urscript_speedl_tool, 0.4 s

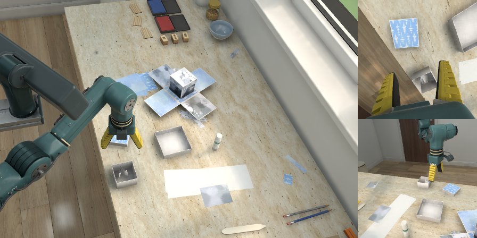R -71 1087 732, 0 100 -1, 100 0 9, 88. Camera 1168, 9 78 62, 99 -11 0

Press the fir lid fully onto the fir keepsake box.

speedl(in_tool([0.165, -0.027, 0.043, 0.00, 0.01, 0.40]), a=5)
rq_move(12)
